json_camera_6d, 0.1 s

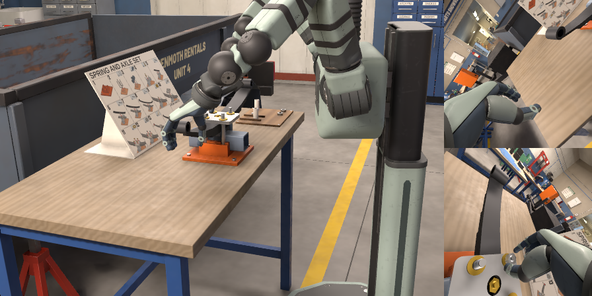R -50 -112 1613, 1 94 33, -92 14 -37, 15, tips 12 20 104, 13 58 105, 6 37 54, -8 35 49. L -74 -7 1180, 3 94 34, 94 9 -34, 40, tips 37 -22 103, 17 -75 105, 6 -75 107, -11 -74 102. Base. Camera 1388, -3 -94 -34
{"right": {"position": [-0.050, -0.112, 1.613], "rotation": [0.393, 0.301, -0.869, -0.920, 0.136, -0.368], "gripper": 0.015, "thumb": [0.012, 0.020, 0.104], "index": [0.013, 0.058, 0.105], "middle": [0.006, 0.037, 0.054], "ring": [-0.008, 0.035, 0.049]}, "left": {"position": [-0.074, -0.007, 1.180], "rotation": [0.349, -0.332, 0.876, 0.937, 0.092, -0.338], "gripper": 0.040, "thumb": [0.037, -0.022, 0.103], "index": [0.017, -0.075, 0.105], "middle": [0.006, -0.075, 0.107], "ring": [-0.011, -0.074, 0.102]}, "base": [0.000, 0.000, 0.000]}

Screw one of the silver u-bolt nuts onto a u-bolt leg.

{"right": {"position": [-0.051, -0.112, 1.614], "rotation": [0.789, 0.185, -0.586, -0.614, 0.262, -0.744], "gripper": 0.015, "thumb": [0.013, 0.019, 0.105], "index": [0.013, 0.059, 0.105], "middle": [0.006, 0.036, 0.060], "ring": [-0.008, 0.034, 0.054]}, "left": {"position": [-0.074, -0.007, 1.181], "rotation": [0.349, -0.332, 0.877, 0.937, 0.094, -0.337], "gripper": 0.040, "thumb": [0.037, -0.022, 0.103], "index": [0.016, -0.074, 0.105], "middle": [0.006, -0.074, 0.107], "ring": [-0.011, -0.075, 0.103]}, "base": [0.000, 0.000, 0.000]}
